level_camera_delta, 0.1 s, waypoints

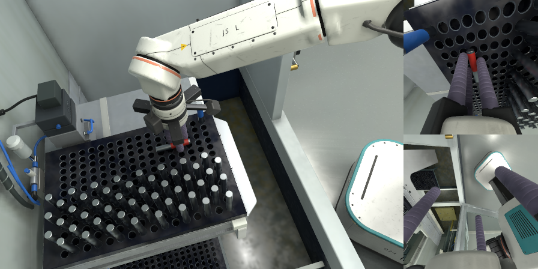R 400 369 715, 0 100 0, 51 0 86, 116. L -109 628 401, -1 100 0, 25 0 -97, 22. Camera 660, -7 83 55, 100 9 0

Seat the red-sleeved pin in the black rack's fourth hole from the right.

R499500500500500500500 L500502500500500499478
